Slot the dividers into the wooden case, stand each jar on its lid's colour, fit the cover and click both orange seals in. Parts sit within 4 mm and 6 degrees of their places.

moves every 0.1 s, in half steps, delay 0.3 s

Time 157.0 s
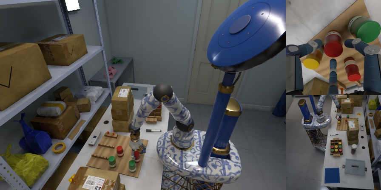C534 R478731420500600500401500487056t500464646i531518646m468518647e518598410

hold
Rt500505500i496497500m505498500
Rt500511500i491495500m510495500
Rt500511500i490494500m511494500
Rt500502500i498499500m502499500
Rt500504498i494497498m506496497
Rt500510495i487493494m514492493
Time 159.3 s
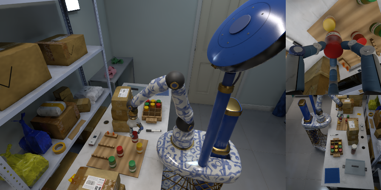C534 R476705445500600499401500487037t500474646i523513646m477513646e534589423

R535492598
R536492599
R538492598
R536492596
R538492595e470514530
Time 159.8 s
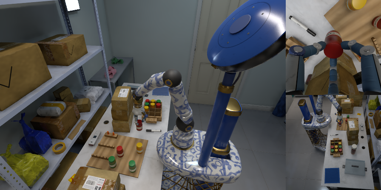C534 R484703473500600499401499487037t500474646i523513646m477513646e531589430

R538492598
R538492598
R538492595i482489491m517489492
R538492595
R538494598
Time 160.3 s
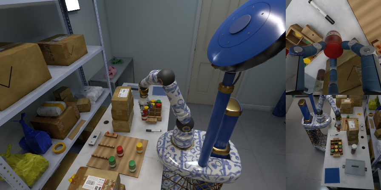C534 R494701500499600499401499487037t500474646i523513646m477513646e524593440

R538498598
R539502596e480538565
R535510589
R531522582
R525528565503500500500
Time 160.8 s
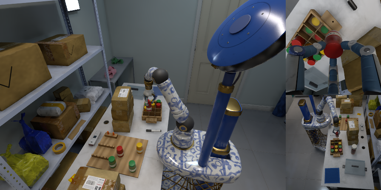C534 R505700527500600499401499487037t500473646i523513646m477513646e518600456

R515530541
R507524518
R501510507
hold
hold
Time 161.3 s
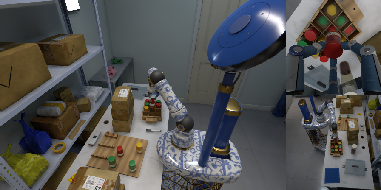C534 R513706546500600499401500487037t500473646i523513646m477513646e516611472

hold
hold
R500516500
R500536500
R500544500
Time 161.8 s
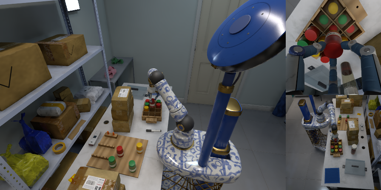C534 R513708547500600500401500487037t500473646i523513646m477513646e516611473

R499544499i483488491m518490492
R499538499
R500532500
R500534500
R501540499e487522513
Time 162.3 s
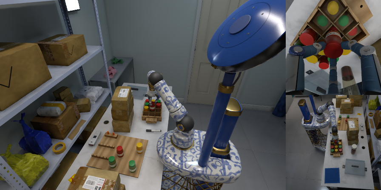C534 R513718547500600500401500487037t500473646i523513646m477513646e514615476

R500540500e487522513
R500532500
R500522500
R500514500
R499506499
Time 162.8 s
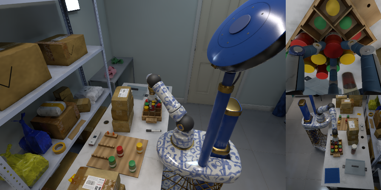C534 R513729547500600500401500487037t500473646i524512646m477513646e512620480

R500502500
hold
hold
R501502499t500511496i486492494m512492495
R501504499t500504499i495497499m504497499
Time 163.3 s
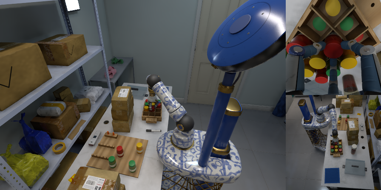C534 R513732547500600500401500487037t500473646i524512646m477513646e511622481

Rt500499500i501500500m500501500
Rt500499500m499501500
R500502500t500498500i502500500
R500496500t500498500i502501500m499501500
R500478500t500494500i505503500m495503500
R499458496t500494500i506504500m493504500
R494446477t500495500m495503500
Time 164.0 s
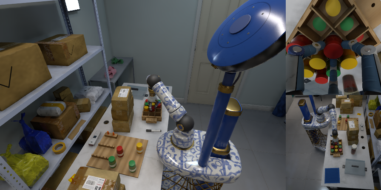C534 R513732547500600500401500487041t500471646i525514646m475514646e511622481

R488444456
R478454429
R471468411m499500500e496452425
R468480399
R467490395
